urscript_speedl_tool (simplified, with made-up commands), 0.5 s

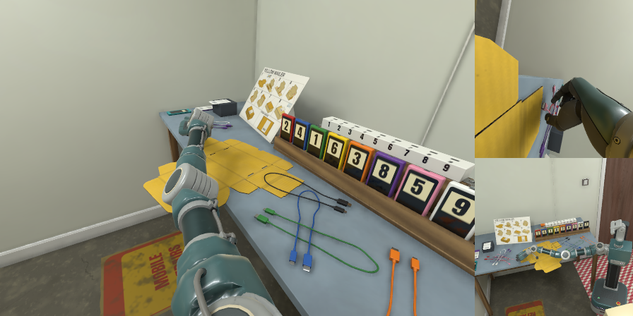R -182 363 881, 23 59 78, -95 -2 30, 14, tips 15 26 124, 15 67 125, 6 44 74, -10 40 66, -21 39 60. Base. Head -84 28. Camera 1189, 0 47 88, 100 0 0

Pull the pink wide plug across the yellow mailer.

speedl(in_tool([0.009, 0.007, 0.020, 0.00, 0.00, 0.00]), a=5)
rq_move(219)
set_thumb([0.000, 0.000, 0.000])
set_index([0.000, 0.000, 0.000])
set_middle([0.000, 0.000, 0.000])
set_ring([0.000, 0.000, 0.000])
set_little([0.000, 0.000, 0.000])
set_base([0.000, 0.000, 0.000])
set_head([0.00, 0.00])
